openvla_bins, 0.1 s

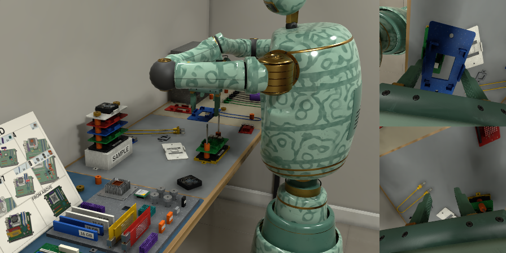R 76 -122 1910, -15 90 40, 88 30 -36, 47. L 54 -55 1706, -2 94 34, -93 -14 35, 75. Base. Camera 698, 1 -94 -34

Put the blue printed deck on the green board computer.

128 128 128 128 128 128 108 134 130 129 128 128 128 161 128 128 128
